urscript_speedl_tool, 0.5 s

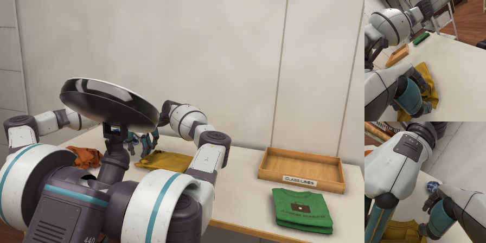R -157 621 1596, -9 99 8, -76 -12 64, 36, tips 21 30 153, 30 87 154, 6 86 154. L -197 621 1476, 1 100 0, -94 1 35, 36, tips 21 -30 153, 30 -86 155, 6 -86 154. Base. Camera 1487, 1 30 96, 100 -3 0

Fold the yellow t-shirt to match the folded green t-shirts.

speedl(in_tool([0.002, 0.003, -0.003, -0.01, 0.01, 0.00]), a=5) # right
rq_move(177) # right
set_thumb([0.000, 0.000, 0.000]) # right
set_index([0.000, 0.000, 0.000]) # right
set_middle([0.000, 0.000, 0.000]) # right
speedl(in_tool([0.000, 0.001, -0.003, 0.00, 0.00, 0.00]), a=5) # left
rq_move(178) # left
set_thumb([0.000, 0.000, 0.000]) # left
set_index([0.000, 0.000, 0.000]) # left
set_middle([0.000, 0.000, 0.000]) # left
set_base([0.000, 0.000, 0.000])
